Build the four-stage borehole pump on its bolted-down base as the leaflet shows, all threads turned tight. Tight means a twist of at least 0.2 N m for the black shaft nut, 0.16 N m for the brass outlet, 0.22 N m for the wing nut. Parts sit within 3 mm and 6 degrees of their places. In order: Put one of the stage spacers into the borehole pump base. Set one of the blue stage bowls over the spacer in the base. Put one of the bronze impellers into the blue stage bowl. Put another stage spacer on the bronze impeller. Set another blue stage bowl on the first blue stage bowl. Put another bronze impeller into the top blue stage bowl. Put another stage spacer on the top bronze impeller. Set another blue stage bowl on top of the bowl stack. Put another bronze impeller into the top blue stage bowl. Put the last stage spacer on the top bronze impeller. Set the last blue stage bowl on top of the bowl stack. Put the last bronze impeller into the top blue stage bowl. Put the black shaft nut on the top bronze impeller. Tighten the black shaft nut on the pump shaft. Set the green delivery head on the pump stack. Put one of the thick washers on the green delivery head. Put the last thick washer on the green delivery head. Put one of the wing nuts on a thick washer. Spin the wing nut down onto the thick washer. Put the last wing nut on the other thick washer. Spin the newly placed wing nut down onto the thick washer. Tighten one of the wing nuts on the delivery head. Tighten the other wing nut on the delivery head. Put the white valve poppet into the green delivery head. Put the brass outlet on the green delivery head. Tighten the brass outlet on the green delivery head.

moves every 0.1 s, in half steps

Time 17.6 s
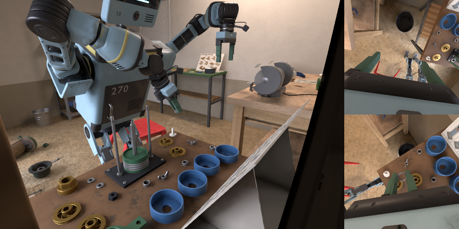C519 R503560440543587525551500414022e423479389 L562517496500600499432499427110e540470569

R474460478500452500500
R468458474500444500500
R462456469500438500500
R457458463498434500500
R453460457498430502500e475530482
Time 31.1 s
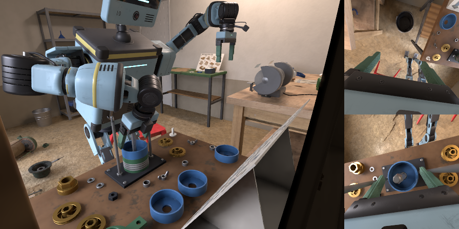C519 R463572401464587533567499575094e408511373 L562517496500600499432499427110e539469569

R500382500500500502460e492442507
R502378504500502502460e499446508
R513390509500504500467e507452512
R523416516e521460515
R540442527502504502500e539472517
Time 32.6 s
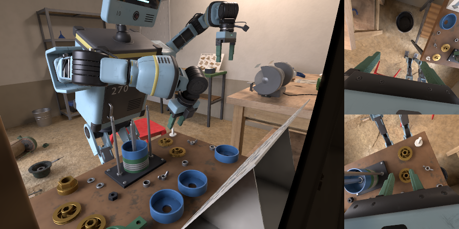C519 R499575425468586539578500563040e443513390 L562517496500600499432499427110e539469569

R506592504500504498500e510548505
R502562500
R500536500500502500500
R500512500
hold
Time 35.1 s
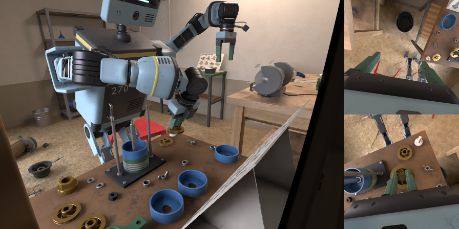C519 R499569425468587538576500564022e442510389 L562517496500600499432499427110e539469569

R477382486502492502500
R466388478502492500500e469442490
R456398471500492500500e459446485
R448420466500494502500e451456483
R437448458500494502500
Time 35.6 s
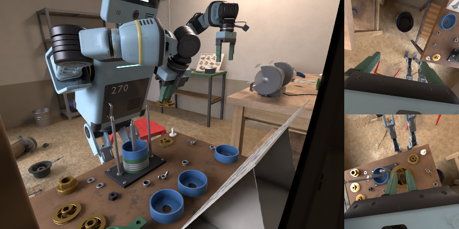C519 R489541418466587536572500570022e432496386 L562517496500600499432499427110e539469569

R424472449500494502500
R416486444500494500500
R414508444500494500500
R424524451500494500500e426516471
R443540462e446518480
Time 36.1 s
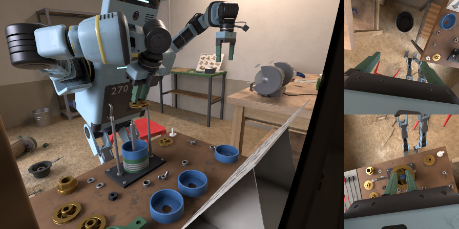C519 R467540404464587534568500574022e411497377 L562517496500600499432499427110e539469569

R466542476500496502500e465520486
R483536489e485516493
R494526496e494510496
hold
hold
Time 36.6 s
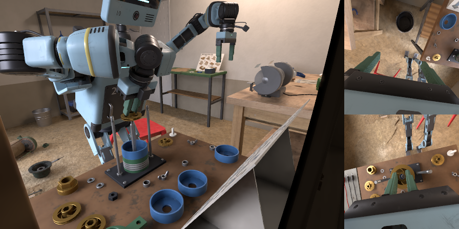C519 R462548401463587533566500575022e407500375 L562517496500600499432499427110e539469569

hold
hold
R502510498
R502520498498500498500
R500524500
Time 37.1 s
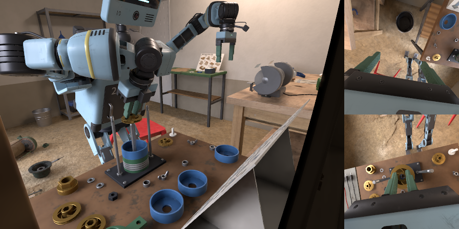C519 R462551401463587532566500575022e407501375 L562517496500600499432499427110e539469569

R500522500
R500522500
R500524500
R500534500
R500548500
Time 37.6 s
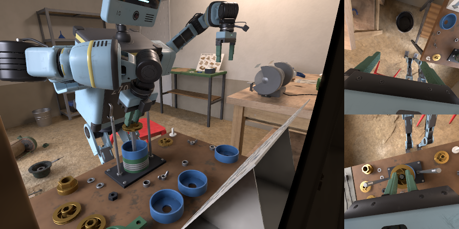C519 R462558401463587532567500575022e407505374 L562517496500600499432499427110e539469569

R500558498e504520498
R502566498e504522498
R502568500500500498500e506528498
R502566498e504530498
R500550498
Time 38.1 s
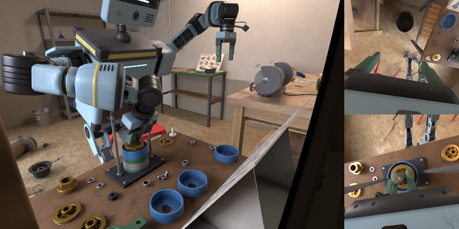C519 R462576401464587533567500575022e408512373 L562517496500600499432499427110e539469569

R500536498
R502522498
R502514498
R500508498
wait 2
R500500500
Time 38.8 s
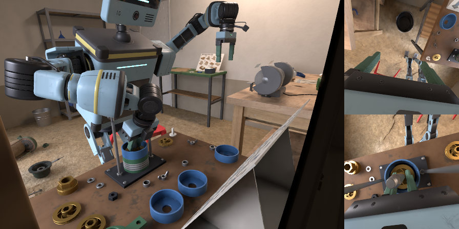C519 R462581401464587533567500575022e408515373 L562517496500600499432499427110e539469569

hold
hold
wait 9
R500500500500500500512
hold
hold
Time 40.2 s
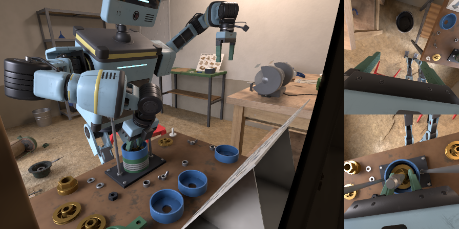C519 R462581401464587532567500574034e408515373 L562517496500600499432499427110e539469569

hold
R500498500
R500488500
R500470500500500500506
R500438500
R502410500
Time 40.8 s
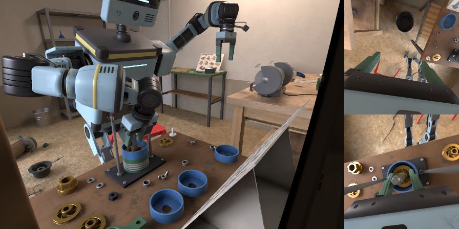C519 R462574401464587532567500575040e407512373 L562517496500600499432499427110e539469569

R500394500e494452504
R502392500e494448506
R510406501e507456508
R520432503e519470511
R538458503500500502500e537480513
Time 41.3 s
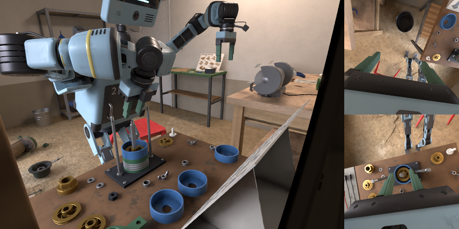C519 R465549401464588532567500575040e408501375 L562517496500600499432499427110e539469569

R557482506e557490518
R579506507e578500525
R597530507
R605550509
R601566509
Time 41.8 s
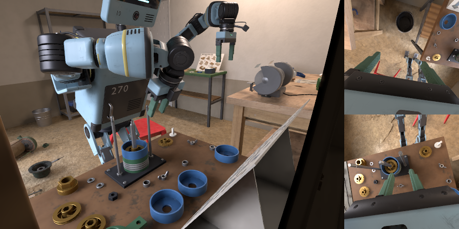C519 R486552403463587533567500575040e430503383 L562517496500600499432499427110e539469569

R591582508
R577594507
R558606504
R544612501
R528604500
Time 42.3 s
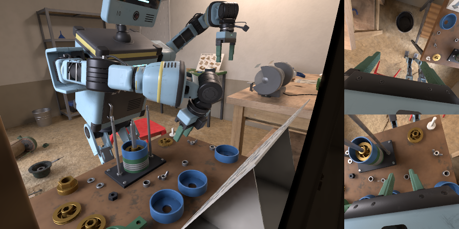C519 R505577405463587534567500574040e450519396 L562517496500600499432499427110e539469569

R514590499500500500500
R506564498
R502542500
R502520500
hold
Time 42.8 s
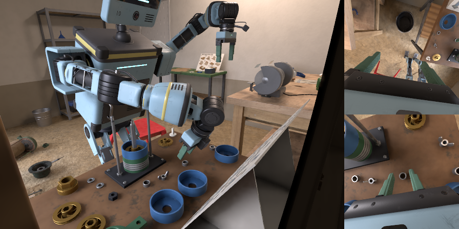C519 R507592405463586534567500574040e454528401 L562517496500600499432499427110e539469569

hold
hold
R498512500
R496524500
R496530500
R498528500
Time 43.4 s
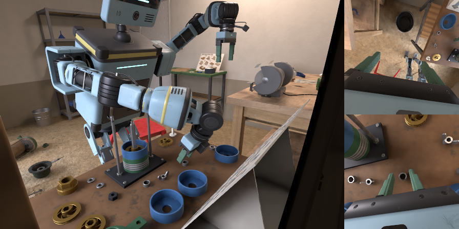C519 R506596405463586534567500574040e454530401 L562517496500600499432499427110e539469569

R500524502
R500520500498500500472
R500512500
hold
hold
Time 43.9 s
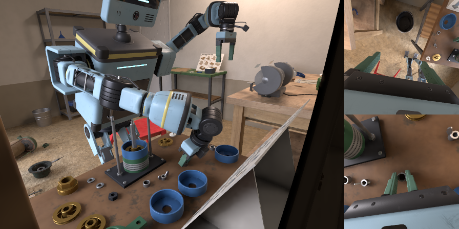C519 R506600405463587533567501574022e454532402 L562517496500600499432499427110e539469569

R500498500
R500484500e500484496
R498464500e493470486
R488434499
R472410498502500500500
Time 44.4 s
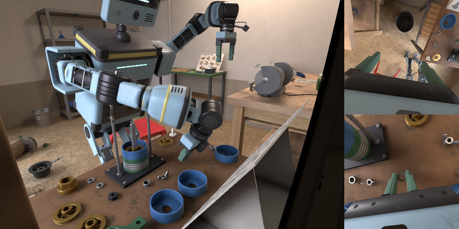C519 R505593405463587533567501574022e452527399 L562517496499600499432499427110e539469569

R454398495
R435398494
R423404493
R415408494e416438450
R411412494502500502500
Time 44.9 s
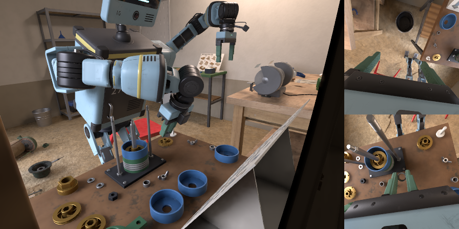C519 R488567403464587532567500574022e432510383 L562517496499600499432499427110e539469569

R411414494
R413426494
R419438492
R433460495
R452482495
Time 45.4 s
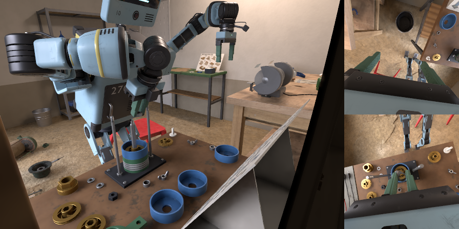C519 R467549402464587533567500575022e411501376 L562517496500600499432499427110e539469569

R470504496
R484516497
hold
R498504500
Re500494500
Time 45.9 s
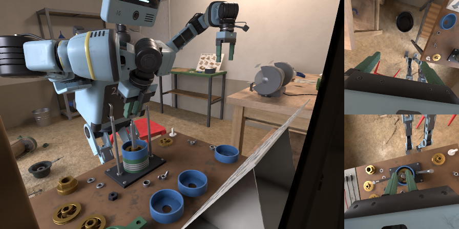C519 R462551401463587533567500575022e407502374 L562517496500600499432499427110e539469569

hold
hold
R500510500
R500520500498500500500
R500524500
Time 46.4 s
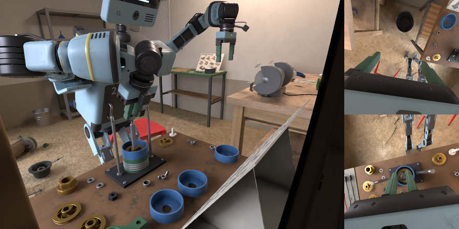C519 R462553401463587532567501575022e407503374 L562517496500600499432499427110e539469569

R500524500
R500524500
R500526500
R500542500
R500558500e504520498
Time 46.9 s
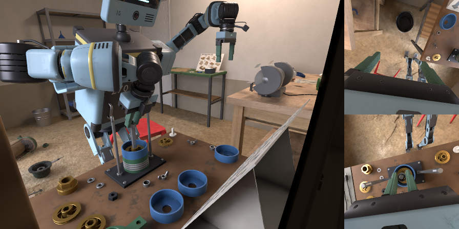C519 R462561401463587532567501575022e407507374 L562517496500600499432499427110e539469569

R500568498e506526498
R500570498e506530498
R500558500e504528498
R500540500e504516500
R500526500
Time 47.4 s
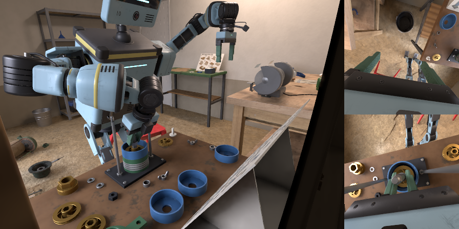C519 R462577401463587532567501574022e408513373 L562517496500600499432499427110e539469569

R500516500
R500508500
hold
hold
R500500500500500500511
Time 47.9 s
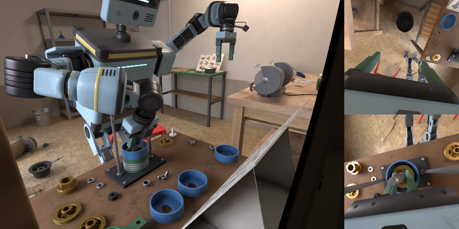C519 R462579401463587532567501574023e409514373 L562517496500600499432499427110e539469569

hold
hold
hold
R500492500
R500478500
R500452500
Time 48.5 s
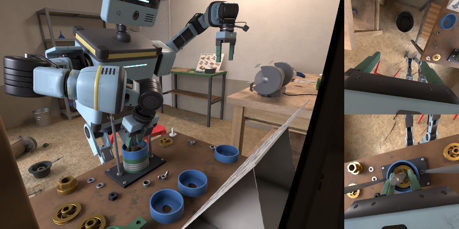C519 R462577401463587532567501574033e408513373 L562517496500600499432499427110e539469569

R500424500
R502412500e496456504
R506418500498502498500
R518440493498506496500
R533460482496508494500
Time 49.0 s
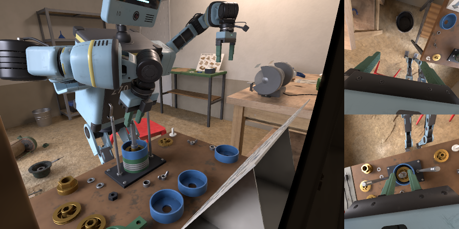C519 R464557400465588532568501573033e407504374 L562517496500600499432499427110e539469569

R556488470491512493500
R579512460487518489500
R595532451483524485540e551506515
R602546445479526481540e557506518
R604554443475530480540
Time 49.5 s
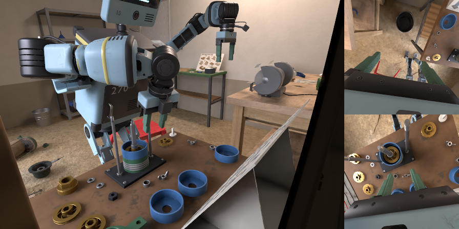C519 R485560389480595525580501560053e419504378 L562517496500600499432499427110e539469569

R602562443473532482540
R598568443473530484536
R589574450475526486500
R569578459477522488500
R544576473481518489500
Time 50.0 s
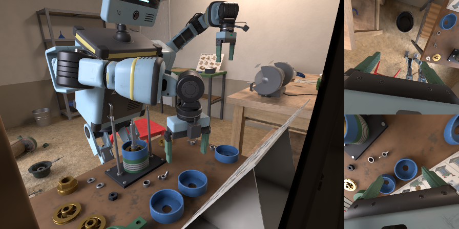C519 R509579376496600506593501537104e436513385 L562517496500600499432499427110e539469569

R525566484487512493500
R511546491494506496500
R504526496496502498500
hold
R500504500
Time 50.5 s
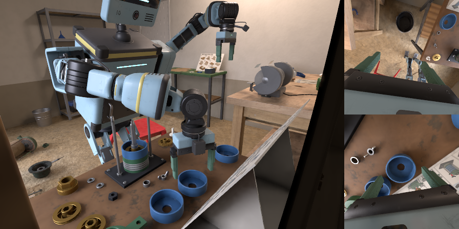C519 R512589374500600500595500531104e438518386 L562517496500600499432499427110e539469569

R500502500
hold
R498506500
R498518500
R496530502
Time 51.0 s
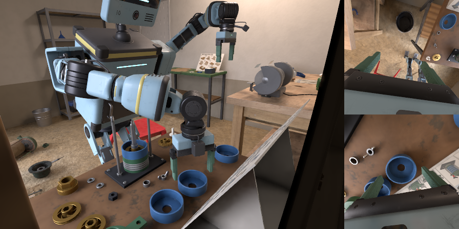C519 R512591374500600500595500531104e438519386 L562517496500600499432499427110e539469569

R498532502
R500526500
R500524500
R500516500500502500474
R500508500
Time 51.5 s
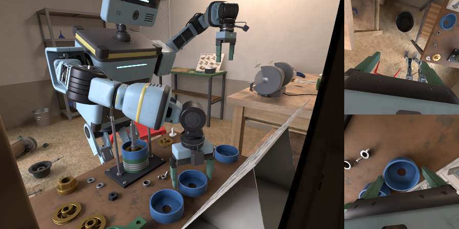C519 R512598374500600500595500531101e439523387 L562517496500600499432499427110e539469569

hold
hold
hold
hold
R500492500e498488498
R498476500e498478496
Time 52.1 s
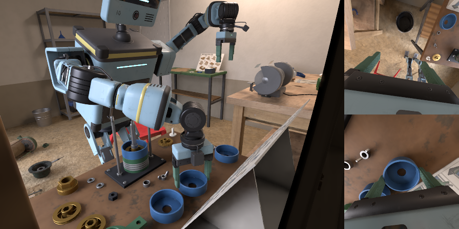C519 R512598374500600500595500531088e439522387 L562517496500600499432499427110e539469569

R488448505
R471420516
R452408527
R438404534
R431406539502500500500
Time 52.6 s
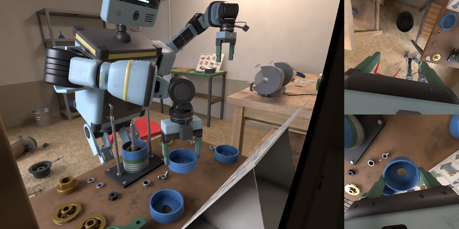C519 R502578379500600499595500531088e427508380 L562517496500600499432499427110e539469569

R425408541
R421412544e425446485 Le500500500
R419412544e427448491
R419416544e427456495
R419418544e428460499
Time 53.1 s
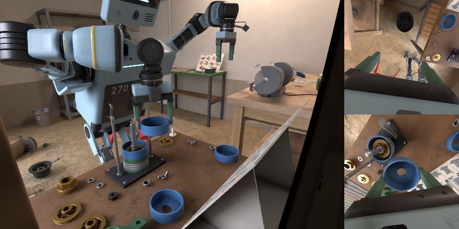C519 R482554390501600499595499531088e406494376 L562517496500600499432499427110e539469569

R423432543
R435446539502498502500
R448476530
R461502521
R475522514
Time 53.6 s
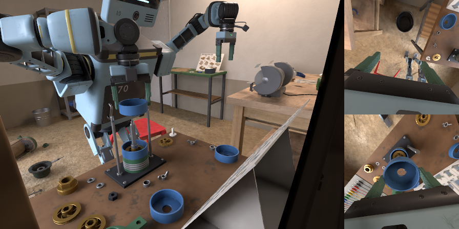C519 R465543399500600500595500532088e392491376 L562517496500600499432499427110e539469569

R486528507
R494522502
hold
hold
hold
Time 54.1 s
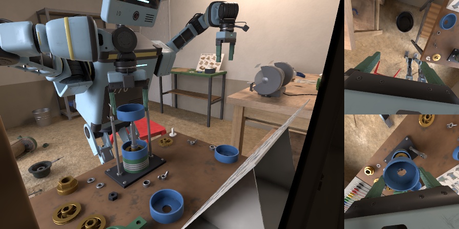C519 R464548400500600500595500532088e391493375 L562517496500600499432499427110e539469569

R500510502
R500524502498500498500e500500500
R500542502
R502554500
R500564500
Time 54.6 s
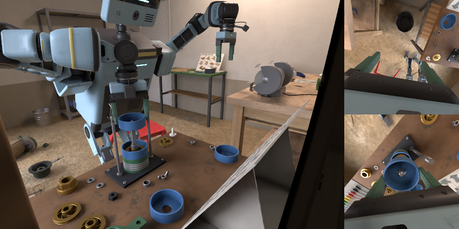C519 R464558400500600499595500532088e392495375 L562517496500600499432499427110e539469569

R500564500
R500564500
R500560500
R500546500e508516497
R500530502e504508498
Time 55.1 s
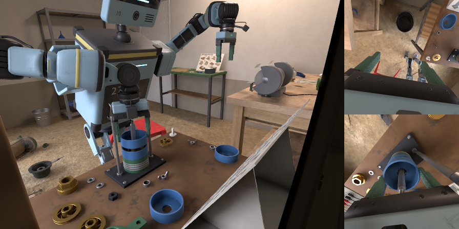C519 R464573400501600499595500531088e394502373 L562517496500600499432499427110e539469569

R500518502e504504500
R500512500
hold
R500502500
hold
hold
R500502500500500500511
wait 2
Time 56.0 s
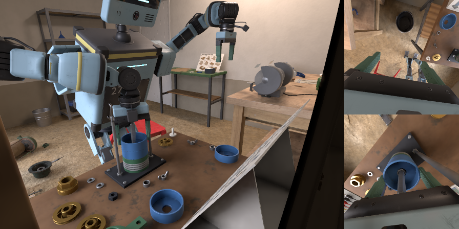C519 R464575400500600499595500532088e394503373 L562517496500600499432499427110e539469569

hold
hold
hold
R500490500
R500476500
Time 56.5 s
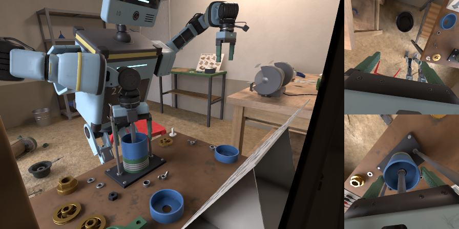C519 R464575400500600499595500532099e394503373 L562517496500600499432499427110e539469569

R500454500500502500500
R500430502500504500500
R505408508500506500460
R509394515502510500460e501448514
R514400527502512500460e513446517
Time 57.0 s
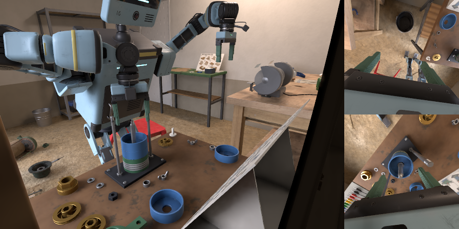C519 R464558401501600499596500528087e393495375 L562517496500600499432499427110e539469569

R521422539500510500461e527452518
R528450552500510502500
R532476562500512502500
R539504573500514500500
R544530585502514500500e580484525
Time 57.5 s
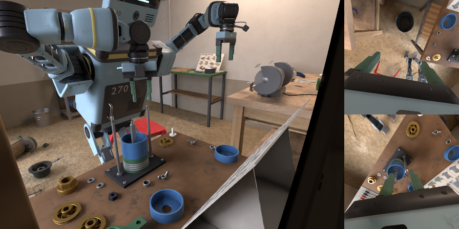C519 R471543414500600499598500517040e406485380 L562517496500600499432499427110e539469569

R546552591502516500500
R546568589502518500500
R542582581502518500500
R537592570500516498500e584526530
R530604556500514498500e578536531
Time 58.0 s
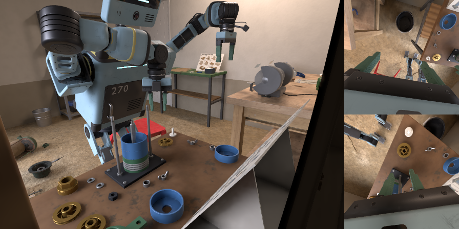C519 R483559437499600500600501502040e430488388 L562517496500600499432499427110e539469569

R523610545502514498500e568550525
R516608531502512500500e553556516
R509594517502508500500e539550511
R505572508500506498500
R500548504500504498500
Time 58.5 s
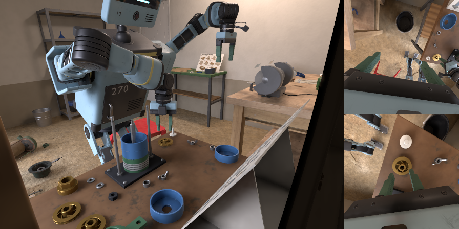C519 R488588447499600500600501491040e444500393 L562517496499600499432499427110e539470569

R500524500
hold
R500504500
hold
R500500500
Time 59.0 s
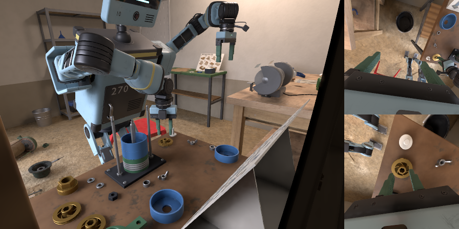C519 R488591447500600500599500490040e445502393 L562517496500600499432499427110e539469569

R502506500
R502516500
R502526500
R502528498
R500526500
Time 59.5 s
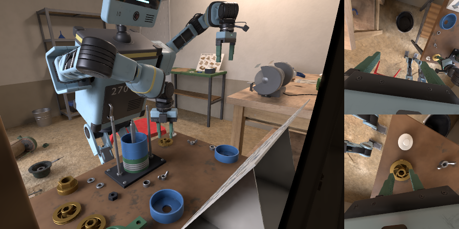C519 R489596447500600500599500490040e446505394 L562517496500600499432499427110e539469569

R500522500
R500514500500502500473
R500506500
hold
hold
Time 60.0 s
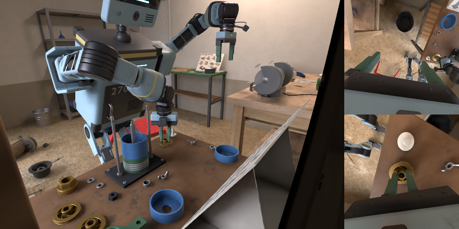C519 R489599447500600500599500489022e447508394 L562517496500600499432499427110e539469569

hold
hold
R500492500
R500476500
R500446498
R498414496e478444496
